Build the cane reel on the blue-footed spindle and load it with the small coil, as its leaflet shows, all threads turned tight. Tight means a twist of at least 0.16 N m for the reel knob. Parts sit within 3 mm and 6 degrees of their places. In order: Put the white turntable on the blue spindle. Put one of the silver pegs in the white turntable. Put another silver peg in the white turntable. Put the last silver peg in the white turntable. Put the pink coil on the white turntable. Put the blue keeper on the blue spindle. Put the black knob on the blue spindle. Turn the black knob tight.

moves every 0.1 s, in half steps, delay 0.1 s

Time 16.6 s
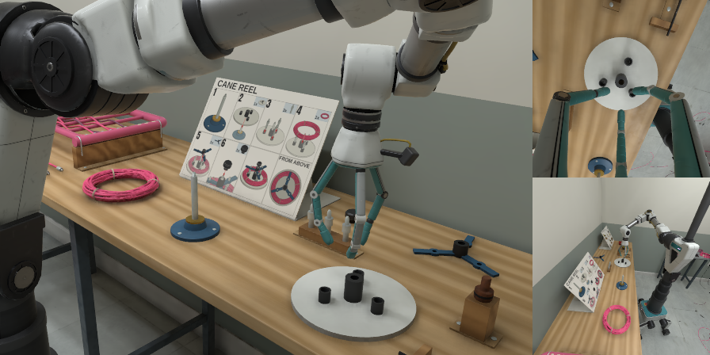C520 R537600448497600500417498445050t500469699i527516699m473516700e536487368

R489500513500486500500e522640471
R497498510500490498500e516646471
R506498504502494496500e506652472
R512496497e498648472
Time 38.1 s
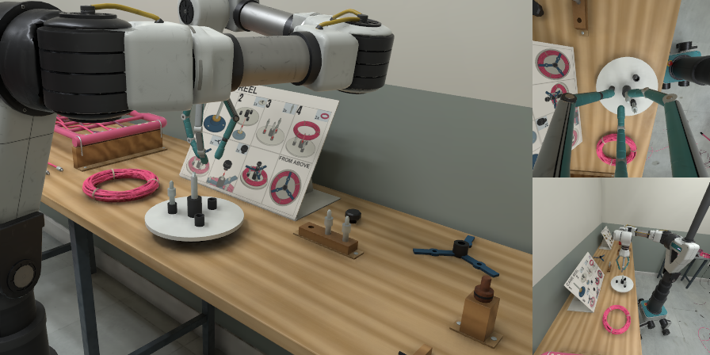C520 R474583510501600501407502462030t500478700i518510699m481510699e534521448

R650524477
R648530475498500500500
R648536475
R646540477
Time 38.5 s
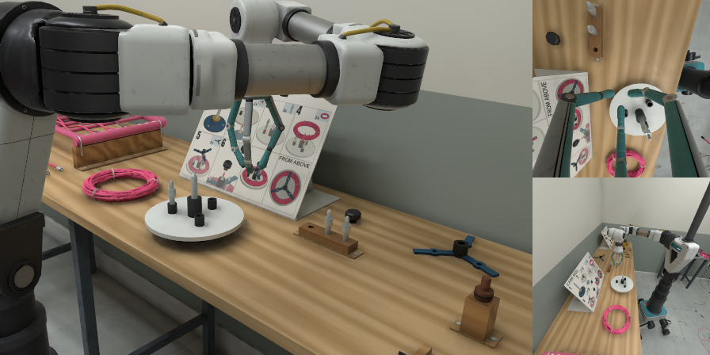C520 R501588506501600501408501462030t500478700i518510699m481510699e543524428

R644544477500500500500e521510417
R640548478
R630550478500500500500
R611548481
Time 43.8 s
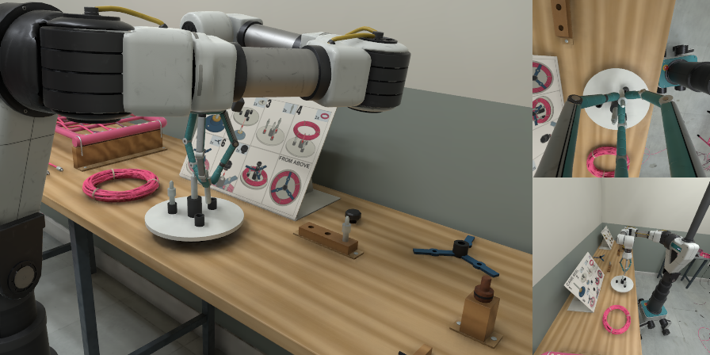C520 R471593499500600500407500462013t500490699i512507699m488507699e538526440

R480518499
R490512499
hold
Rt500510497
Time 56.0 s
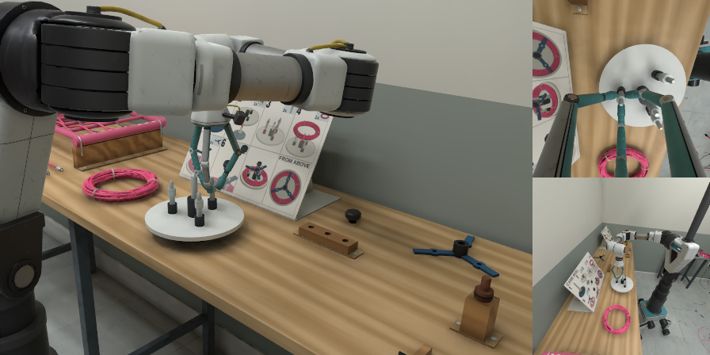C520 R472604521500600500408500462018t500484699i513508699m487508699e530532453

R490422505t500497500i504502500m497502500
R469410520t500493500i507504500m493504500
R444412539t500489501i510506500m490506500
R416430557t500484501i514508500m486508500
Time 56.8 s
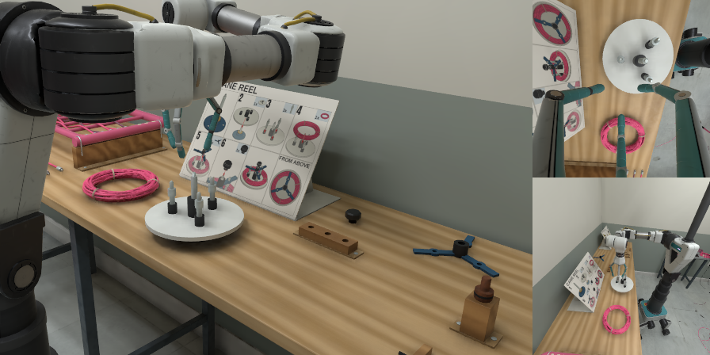C520 R453585535500600500408500462084t500451700i541524699m459524699e514522472

R377508585t500484500i515508500m485508500
R379518585t500483500i515508500m485508500
R381526585t500483500i515509500m485509500
R381534583t500484500i515509500m485509500
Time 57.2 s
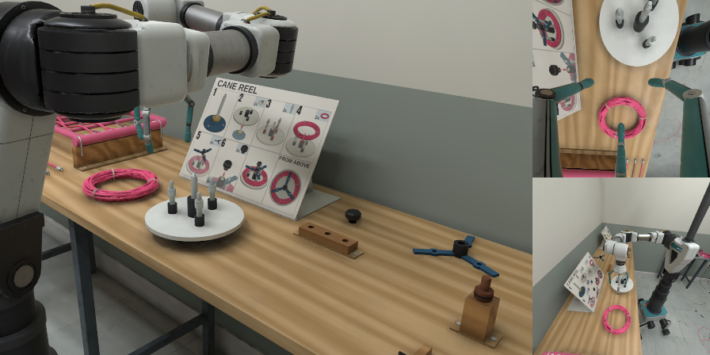C520 R437587547500600499408500462123t500431700i559534700m441534700e500522482

R383542581t500484500i514509500m486509500
R387552579t500484500i514508500m486508500
R393560576502500500500t500486500i512507500m488507500
R408568565
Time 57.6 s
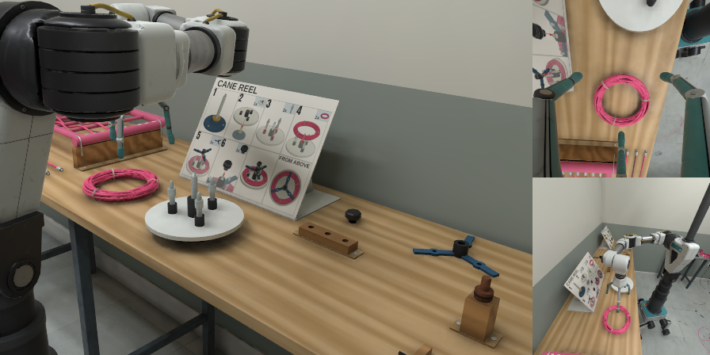C520 R417595561500600499408500462174t500406700i581547700m419547700e473525493

R425568550
R450562533
R469552520
R485540509
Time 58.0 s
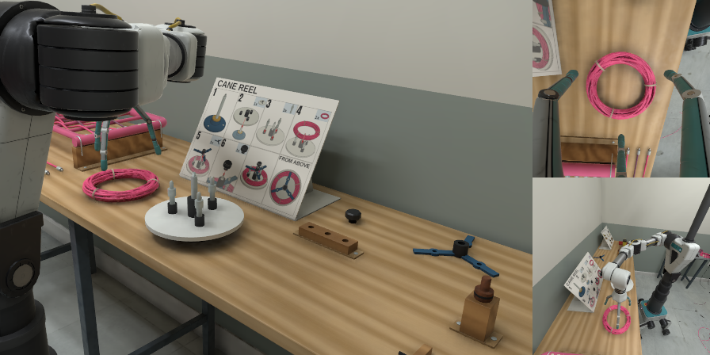C520 R408604568500600499408500462175t500403700i583548700m417548700e460528495

R494528504
R496516500
hold
hold
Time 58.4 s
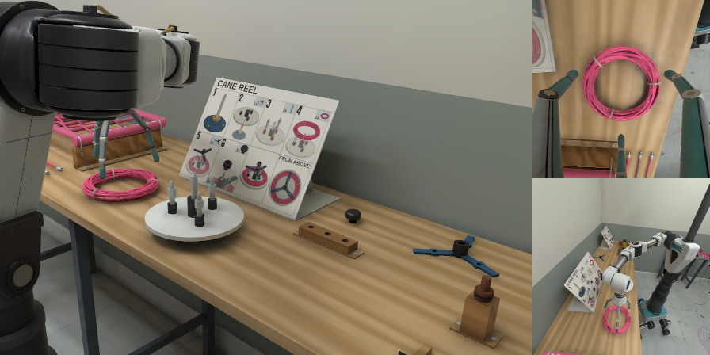C520 R407609569500600500408500462175t500403700i583548700m417548700e456531495

hold
hold
R500498498
hold
R502498498
R502498496
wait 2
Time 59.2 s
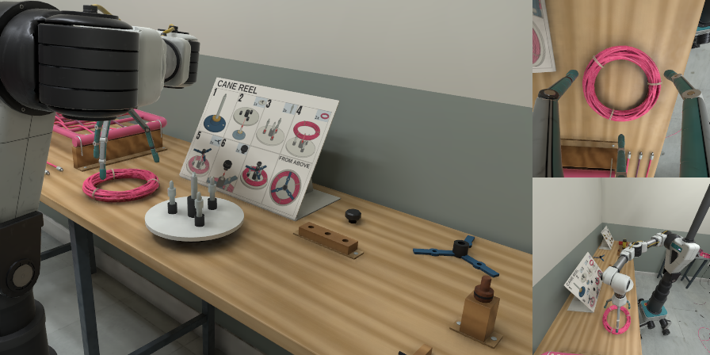C520 R407609569500600500408500462175t500403700i583548700m417548700e457531495

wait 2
Rt500499499i501501499m498501499
Rt500491495i508504495m492504495
Rt500481490i516509489m484509489
Rt500477486i520512485m480512485
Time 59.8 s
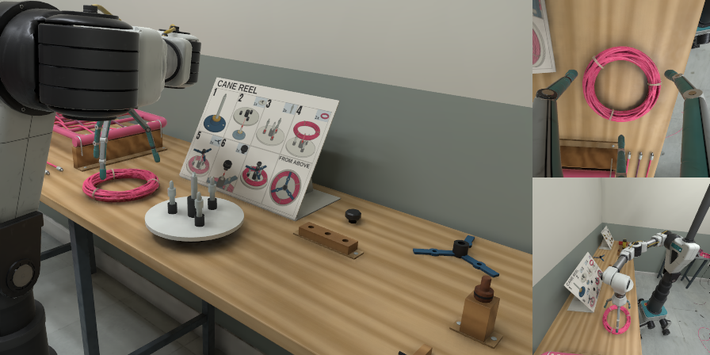C520 R407609569500600500408500462175t500400698i586550698m414550698e457531495

Rt500482489i516510488m484510488
Ri509505493m491505493
Rt500497498
hold
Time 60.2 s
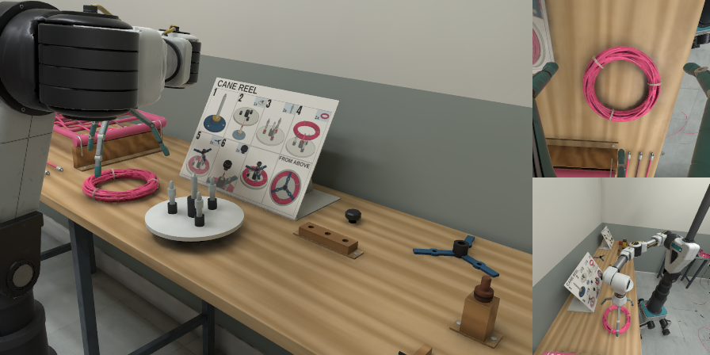C520 R407609569500600500408500462175t500375683i607562683m393562683e457531495

hold
R500508498t500506502i495497502m505497502
R500520496
R502538496t500505502i496497502m504498502
R502552494t500505503i496498504m504498504
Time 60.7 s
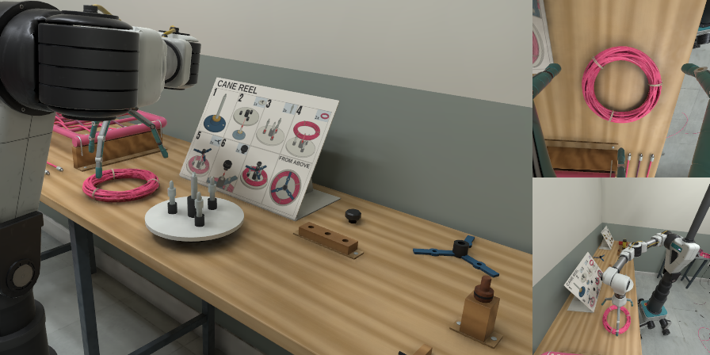C520 R407612569500600500408500462175t500381685i603559684m397559684e457532495

R502562496t500504502i494497503m506497503
R500564496t500501500i498499501m503498502
R500556498t500504503i496498504m504497504
R498544498t500505504i499499503m502499503
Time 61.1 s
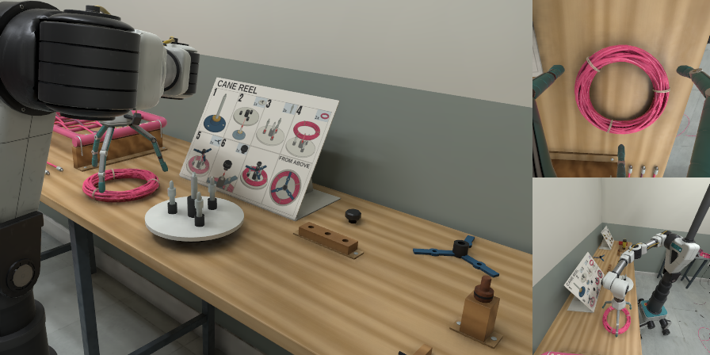C520 R407620568500600500408500462175t500385687i598557687m402557688e456536494

R500526498t500505504i497498503m504498503
Rt500506504i495497504m505497504
Rt500505504i495497504
Rt500505503i495497503m504498503
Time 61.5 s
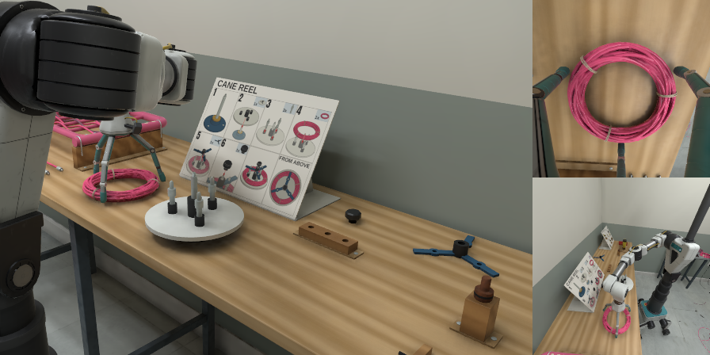C520 R407625569500600500408500462175t500393694i593554693m407553693e455539494

Rt500506503i495497503m504498503
Rt500506503i496498503m504498503
Rt500501500i501501500m504498503
Rt500501500i499499500m501499500
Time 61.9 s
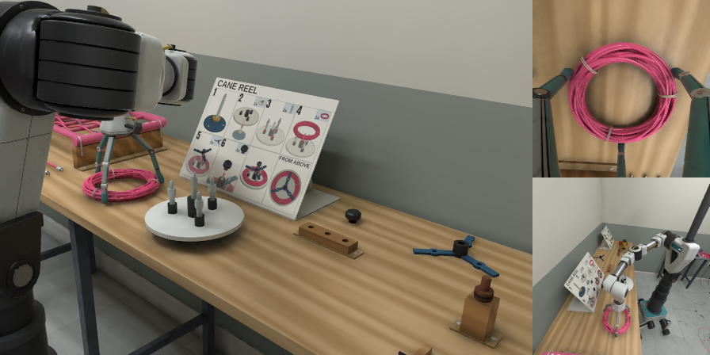C520 R408625569500600500408500462175t500396695i591553695m411552696e455539494

Rt500508503i489493504m510494504
Rt500518506i479488508m520488507
Rt500524507i472484509m528484508
R498500498
hold
Rt500521506m526483508
R498498498
R498486498
R500466494
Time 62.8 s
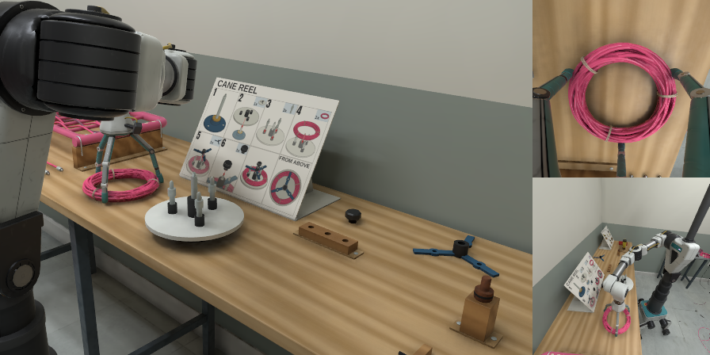C520 R408625568500600500408500462175t500398696i589552695m413551696e455539494

R511438485500502500500
R524410471500504500500
R545394453500506500500
R562390436500506500500
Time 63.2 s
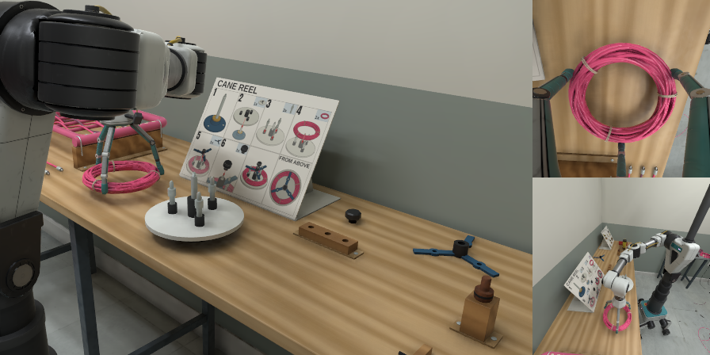C520 R409616566500600500407500463175t500398696i589552695m413551696e460536494

R577396418500508500500
R588404409498508500500
R592414403498510502500
R596422400498512502500
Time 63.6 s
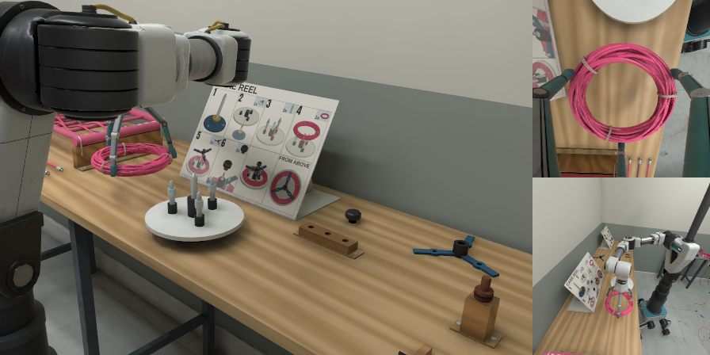C520 R423599553500600501405500467175t500398696i589552695m413551696e486527489

R598430398498514500500
R600436396498514500500t500522507i474483509
R601440394498514500500
R601448392496512500500
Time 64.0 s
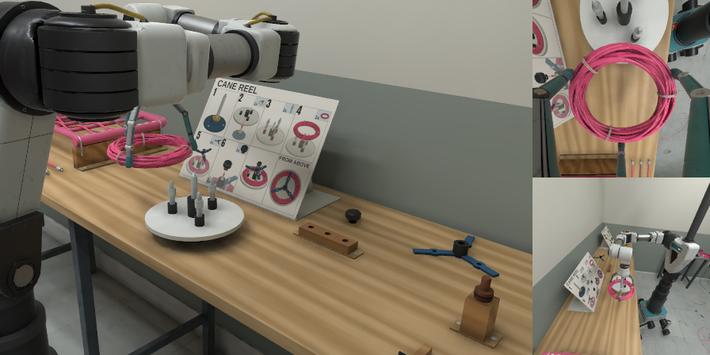C520 R439589537500600501403500474175t500399696i589552696m413551696e506523478

R601456392496512500500
R603464394496510500500
R594476399498510500500
R585488411498508500500
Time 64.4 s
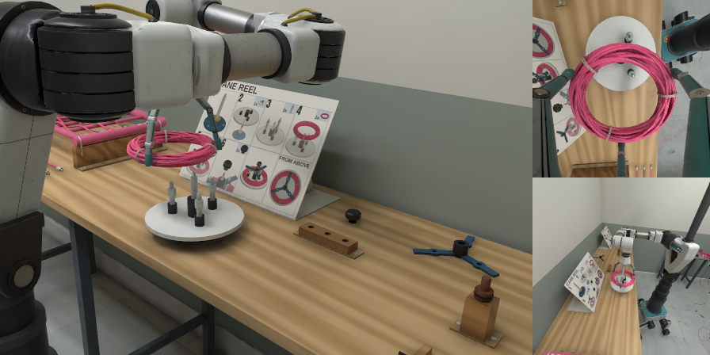C520 R455584521499600501402500480175t500399696i589552696m413551696e523522464

R564502430
R543512450498504498500
R522518471
R509518487498502498500i474483508m525482508
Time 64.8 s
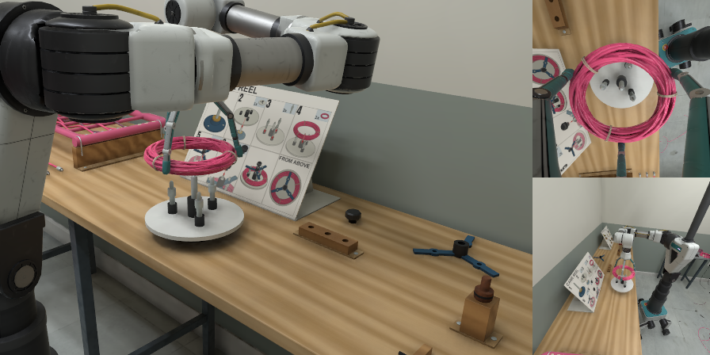C520 R463585512500600501402500483175t500399696i589552696m413551696e530523455

R502512496498502500500
hold
R498500500
hold
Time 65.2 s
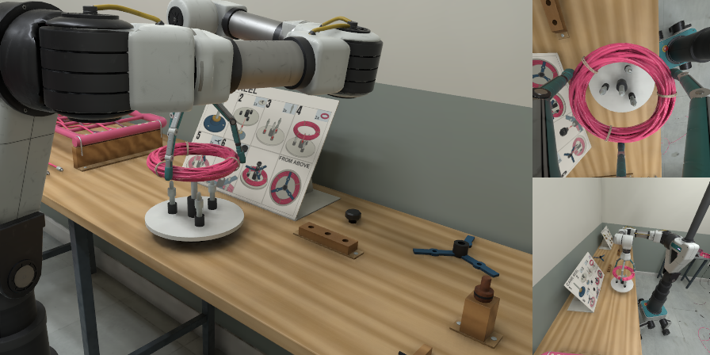C520 R464587511500600500401500484175t500398696i589552696m412550696e531524453

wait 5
R494496500
hold
hold
hold
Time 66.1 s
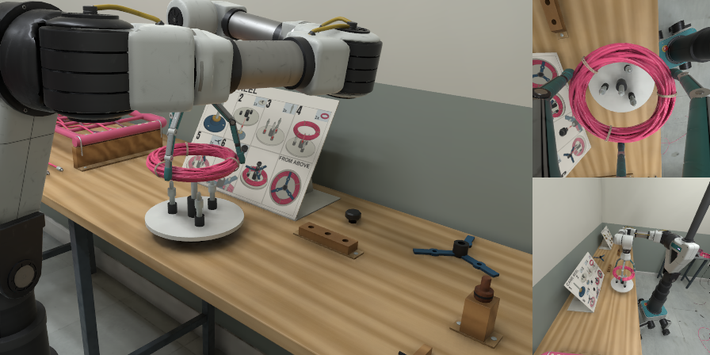C520 R464587511500600500401500484175t500398696i589552696m412550696e531524453

hold
R498506500
R498520500
R498542500
R496560498i476483508
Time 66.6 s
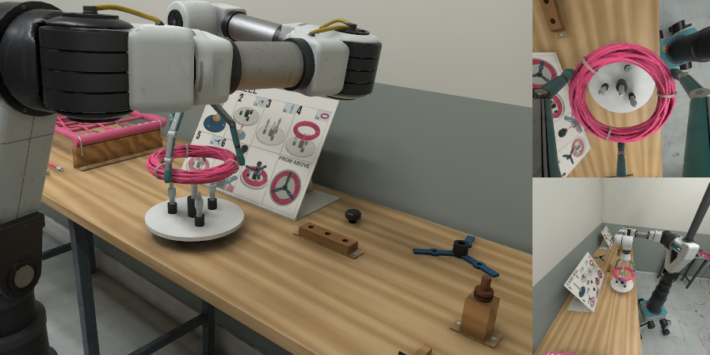C520 R464590511500600500401500484175t500398696i589552696m412550696e531526453

R496576498
R496582498
R496578500
R498570500
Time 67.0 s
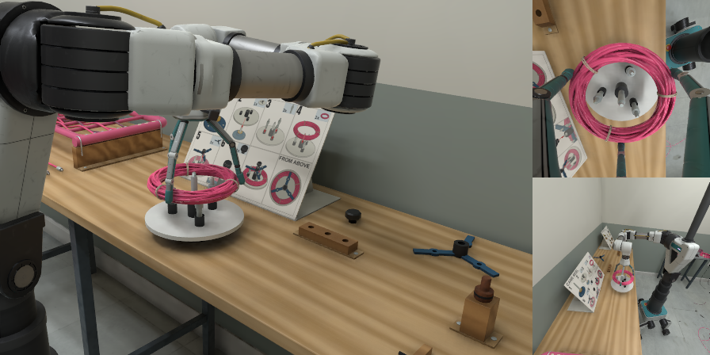C520 R464602511500600500401500484175t500398696i589551696m413550696e530532453

R498560498
R498550498
R498540498
R496532500
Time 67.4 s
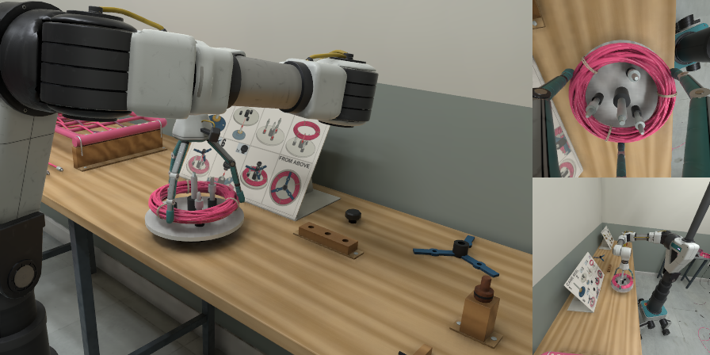C520 R464612511500600500401500484175t500398696i589551696m413550696e530537452

hold
hold
hold
R498498498
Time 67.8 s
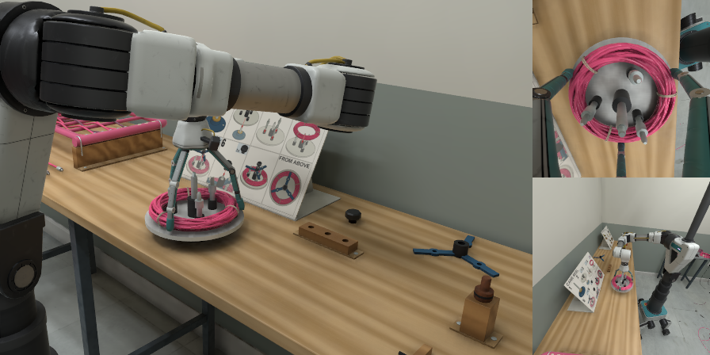C520 R464614511500600500401500484175t500398696i589551696m413550697e530538452

hold
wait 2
Rt500517505i482488506m518487506
Rt500506502i494496503m506496503
R498494500t500499500i501500500m499500500
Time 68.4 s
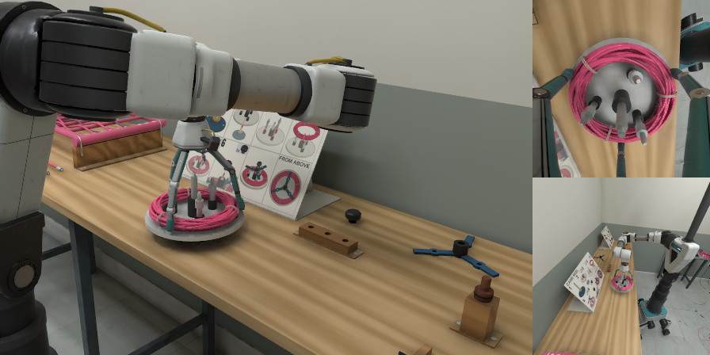C520 R464615511500600500401500484175t500398696i589552695m412551696e530538452

R496492500t500499499i501501499m499501499
R496482500t500498499i501501499m499501499
R496470500t500498498i502501498m498501498
R498448500t500494496i505502496m494503495
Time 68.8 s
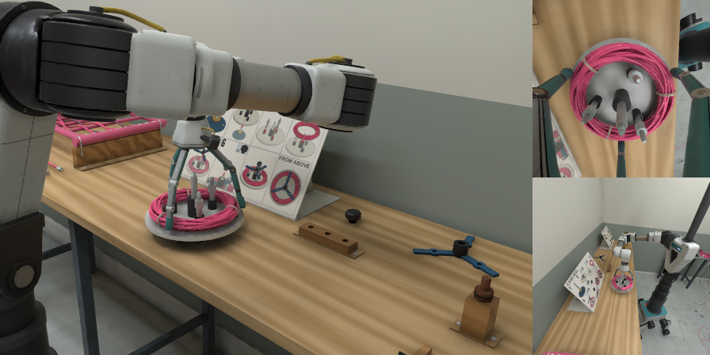C520 R464613511500600500401500484175t500395694i591553694m410552695e530537452

R502432498t500492494i507504494m491505493
R520428495t500493495
R543432493
R577448487t500498499i502501499
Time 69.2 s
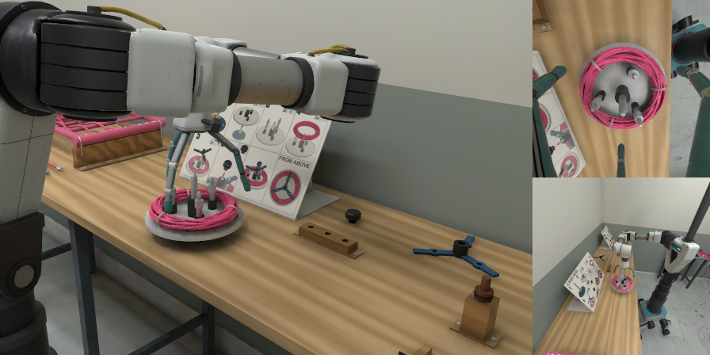C520 R466603511500600500401500484175t500387688i598557688m402557688e532532451

R607460484t500502502i498499502m503498502
R627472482t500508506i492496506m508495506e552476407
R640482478t500512508i489493508m510494508
R644490479t500512508i489494508m509495508
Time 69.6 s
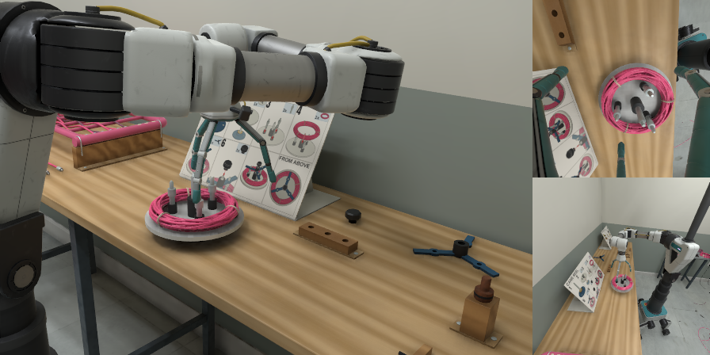C520 R481598509499600500401499484175t500392692i594554692m407554692e537530442

R644494479500502498500t500511506i491494506m509495506
R644498479t500511503i491495503m511494503
R644500479t500511501i490494501m512493501
R644504479t500512500i490494500m510494500
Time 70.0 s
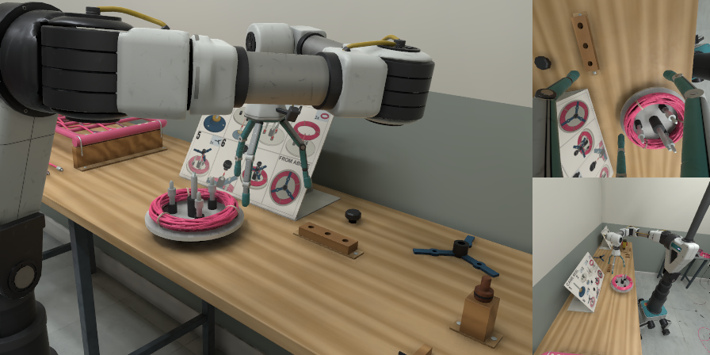C520 R507598505499600500401499484167t500410700i578545699m423545699e544528424

R646506479t500512500i489494500m510494500
R644508479t500512500i489494500m511494500
R644508479500502498500t500512500i489494500m511494500
R644510479t500512500i489494500m511494500e507496458
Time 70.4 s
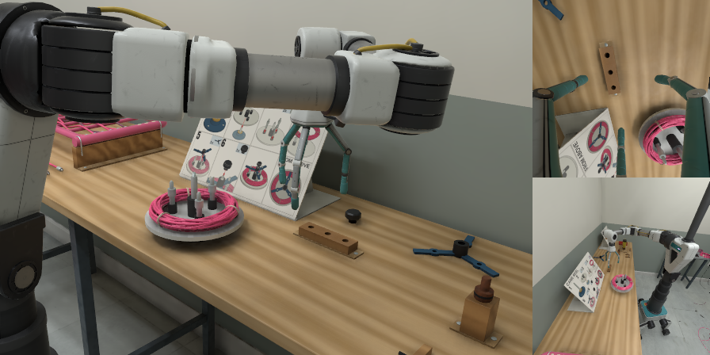C520 R530599502499600500401499485134t500426700i564537699m437537699e546528414

R644512479t500512500i489494500m511494500e506492464
R644514479500502498500t500512500i489494500m511494500e504496472
R644514479t500512500i489494500m511494500
R644514479t500512500i489494500m511494500
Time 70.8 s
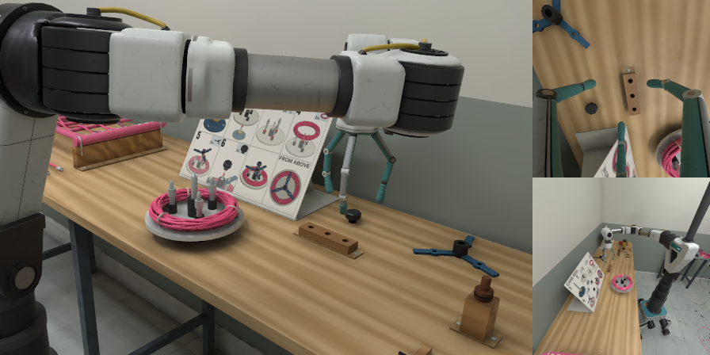C520 R550601499499600500401499486106t500441700i551530699m449530699e547527411

R644516477t500512500i490494500m510494500
R644518477500502498500t500512500i490494500m510494500
R642520478t500512500i490494500m510494500
R640522478t500512500i490494500m510494500
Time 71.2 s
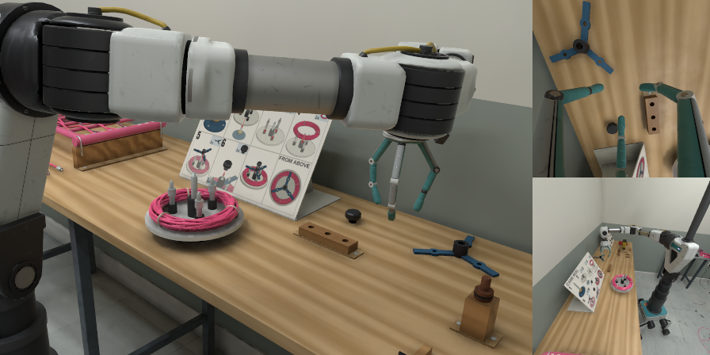C520 R575605496499600500401499486071t500459700i536521699m464521699e547528411

R635524480t500512500i490494500m510494500
R623526479t500502500i498498500m502498500
R607526482t500508498i490494498m510494498
R581524487t500503500i497498500m503498500
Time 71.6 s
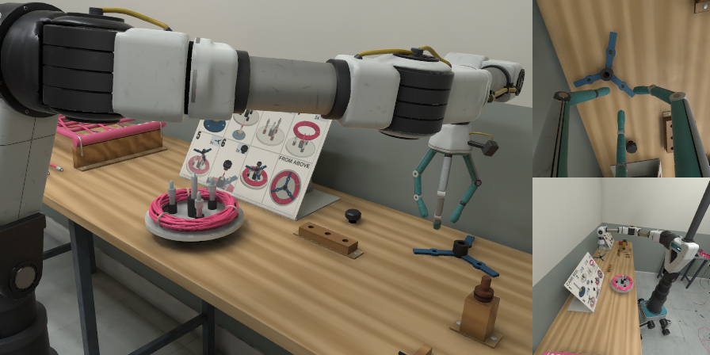C520 R594608493499600500401499487053t500468700i529517699m471516699e546529417

R557520489t500505499i495497499m505497499
R532518494t500511498i487493497m513493497
R514516495t500499501i500500501m499501501
hold
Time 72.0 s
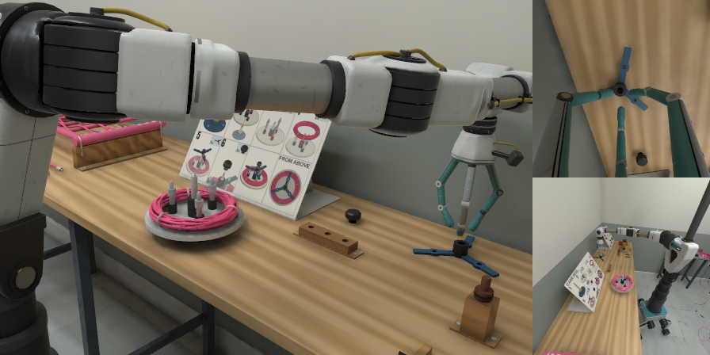C520 R604613492500600500401499487028t500479698i517510697m483510697e543531425

hold
Rt500498500m498501500
hold
R496496500
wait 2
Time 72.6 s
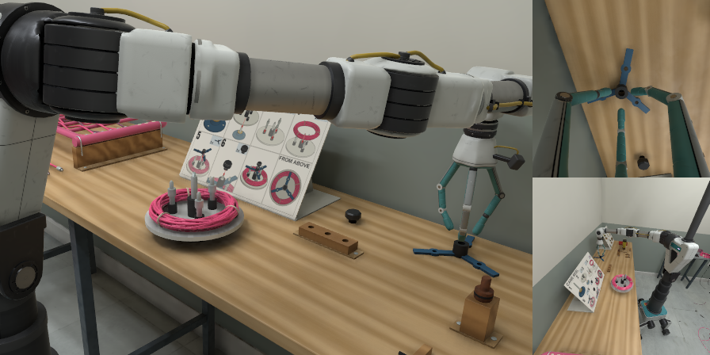C520 R604614492500600500401500487043t500471700i524514700m476514699e543531425

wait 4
R494496498
hold
hold
hold
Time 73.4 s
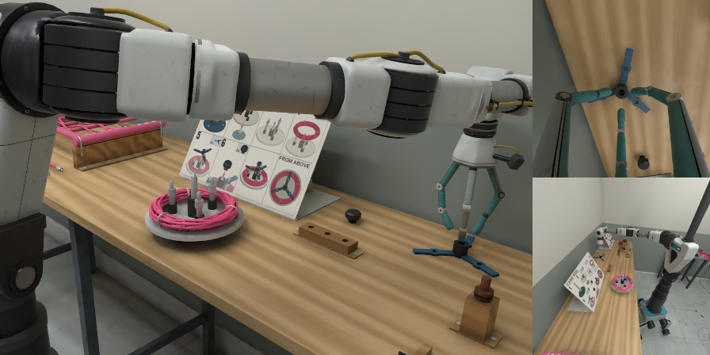C520 R604614492500600500401500487043t500471700i524514700m476514699e543531425

R496504496
R496514496
R496528494
R496538496t500503500i497498500m502499500
R496538496t500505500i495497500m504498500
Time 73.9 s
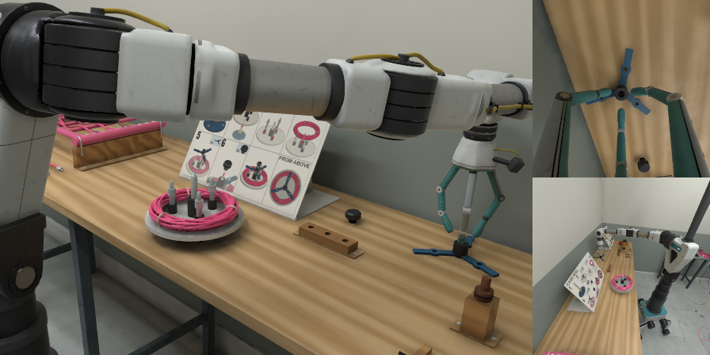C520 R604616491500600500401500487043t500472700i524514700m476514699e543533425

R496534498t500505500
Rt500505500i495497500m504498500
Rt500505500i495497500m504498500
R496500498t500505500i495497500m504498500
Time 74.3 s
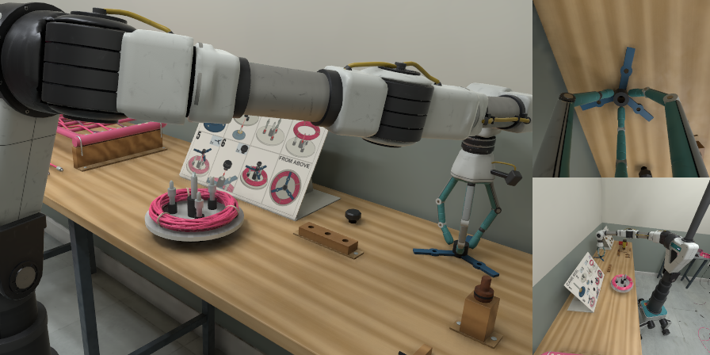C520 R604622491500600500401500487030t500478700i518510700m481511699e542535426

Rt500501500i499500500m504498500
Rm504497500
Rt500505498i493496497m504497498
Rt500510497i487492496m509494497
Rt500510497i487492495m510494496
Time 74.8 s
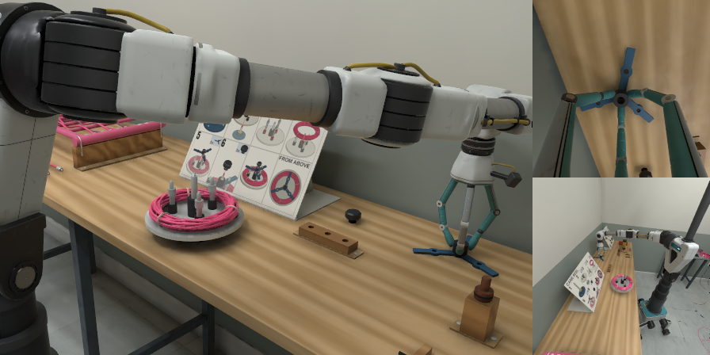C520 R604622491500600500401500487025t500481699i516509699m483510699e542535426

Ri488492496
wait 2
R492482498
R488466499
R468446502
R442430507500502500500
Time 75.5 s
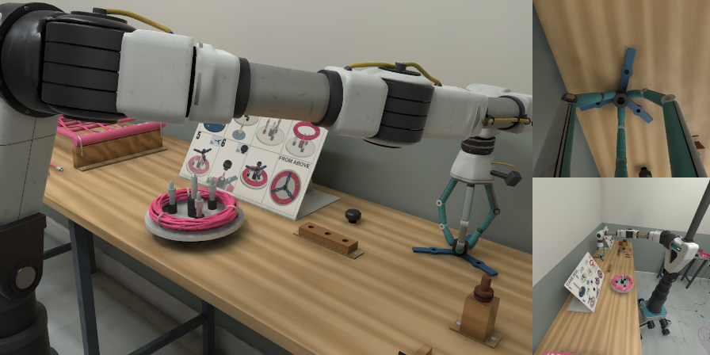C520 R604620491500600500401500487025t500481699i515509699m484510699e543534424

R407424510
R385426513
R369430516500502502500
R361436518t500511497i487491495m513493496
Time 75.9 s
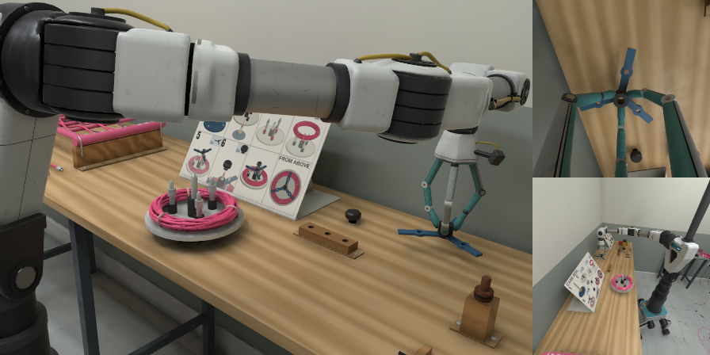C520 R593611493501600500401501487025t500481699i515509699m484510699e546530416

R357442517500502502500t500512497i485490495m514492495
R355446517500504502500t500513496i484489494m515492494e503484476
R355448517e503482488
R355452517500504502500
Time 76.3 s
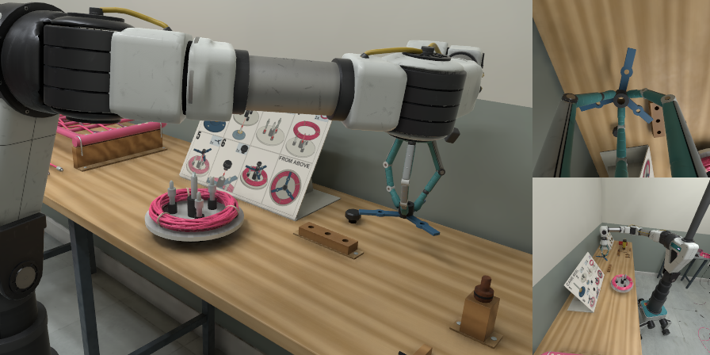C520 R569601496501600500401501489024t500482699i515509699m484510699e547526409

R355454519500504502500m514492495
R353456519500504502500t500510497i486491495m512493496
R353458519500506502500t500508498i489492496m509494497
R353458519500506502500
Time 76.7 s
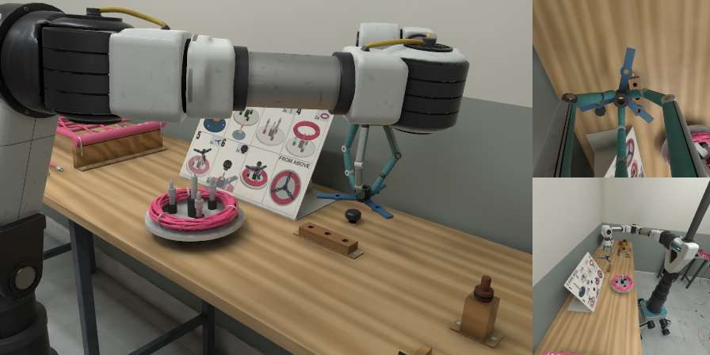C520 R547594499501600500400501491024t500481699i516509700m484510699e547525410

R353462519500506502500
R351464519500506502500m510495497
R351466519
R351466519498506500500e486488565
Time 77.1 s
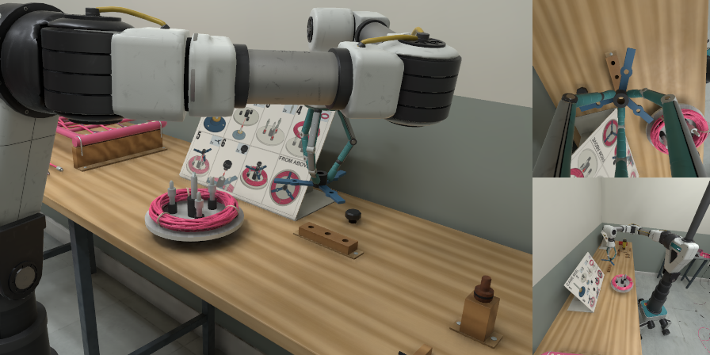C520 R525588502500600501400500495024t500481699i516509700m484510699e546524417

R351468519
R351470519498506500500
R351472519500504502500
R351476519500504502500
